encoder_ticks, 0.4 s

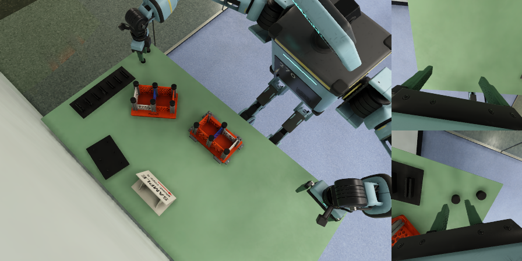R joints 131 68 -116 73 -82 79 -125, 516 -561 48, -1 0 -100, -78 -63 1, 38. L joints 127 73 -89 113 97 -98 41, 439 385 152, 0 0 -100, 0 -100 0, 110. Torso joints 398. Base. Camera 886 181 1028, -31 -27 -91, -78 62 8
3536,2821,733,2884,1120,2952,622,38,3498,2878,1033,3337,3150,930,2514,110,398,0,0,2048

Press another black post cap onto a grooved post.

3498,2810,733,2867,1124,2917,616,38,3499,2878,1033,3337,3151,930,2514,110,398,0,0,2048
